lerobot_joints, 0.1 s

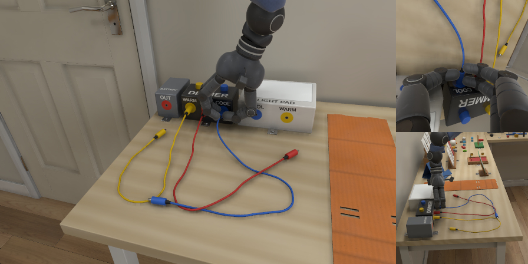R joints 98 21 -114 81 -54 26 44, 855 22 798, -13 36 -92, -34 86 38, 5, tips 0 -16 159, 15 11 161, -15 11 161. Torso joints 614. Camera 269 -295 1191, 70 46 -55, 51 -86 -7
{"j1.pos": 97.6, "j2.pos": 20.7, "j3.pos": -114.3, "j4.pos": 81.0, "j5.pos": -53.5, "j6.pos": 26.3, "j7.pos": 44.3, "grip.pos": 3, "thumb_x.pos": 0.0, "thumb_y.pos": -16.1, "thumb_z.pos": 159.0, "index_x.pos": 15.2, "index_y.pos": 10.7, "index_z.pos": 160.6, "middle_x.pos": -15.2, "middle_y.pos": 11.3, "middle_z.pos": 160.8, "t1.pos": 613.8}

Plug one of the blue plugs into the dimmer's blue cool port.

{"j1.pos": 97.5, "j2.pos": 20.5, "j3.pos": -114.3, "j4.pos": 80.7, "j5.pos": -53.6, "j6.pos": 26.4, "j7.pos": 44.2, "grip.pos": 10, "thumb_x.pos": 0.0, "thumb_y.pos": -22.1, "thumb_z.pos": 159.0, "index_x.pos": 15.2, "index_y.pos": 20.7, "index_z.pos": 159.6, "middle_x.pos": -15.2, "middle_y.pos": 20.3, "middle_z.pos": 159.9, "t1.pos": 613.8}
